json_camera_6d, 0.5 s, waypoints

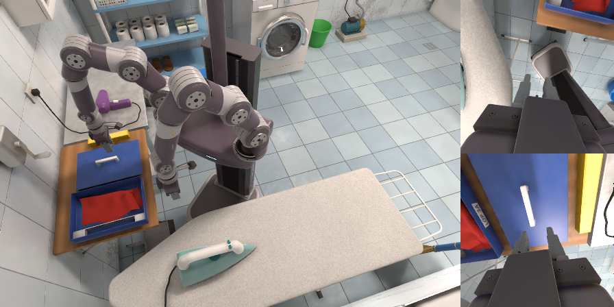R -558 -34 1254, 2 58 82, -27 -78 56, 39. L -209 149 1034, 2 57 82, -28 -79 55, 28. Base. Camera 1118, -2 -57 -82
{"right": {"position": [-0.558, -0.034, 1.254], "rotation": [-0.962, 0.230, -0.145, -0.271, -0.782, 0.561], "gripper": 0.039}, "left": {"position": [-0.209, 0.149, 1.034], "rotation": [-0.959, 0.243, -0.148, -0.285, -0.787, 0.548], "gripper": 0.028}, "base": [0.000, 0.000, 0.000]}

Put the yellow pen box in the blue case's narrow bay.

{"right": {"position": [-0.558, -0.136, 1.318], "rotation": [-0.960, 0.238, -0.145, -0.278, -0.786, 0.552], "gripper": 0.043}, "left": {"position": [-0.120, 0.159, 0.988], "rotation": [-0.956, 0.243, -0.165, -0.294, -0.783, 0.549], "gripper": 0.028}, "base": [0.000, 0.000, 0.000]}
